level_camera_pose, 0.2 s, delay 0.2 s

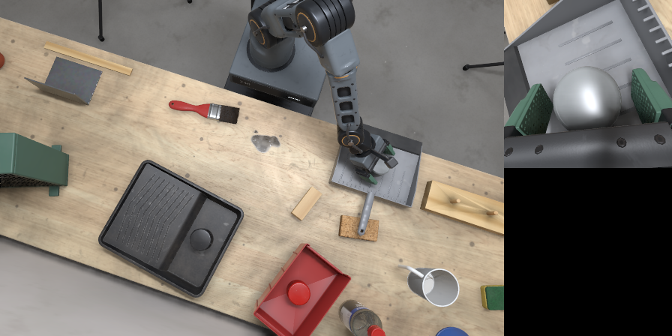R 381 1137 188, 62 68 -40, -55 1 -84, 94. Camera 1173, 0 99 16, 100 0 0
R595784297562568460445501416094

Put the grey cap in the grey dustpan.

R586770303563568461447500415094
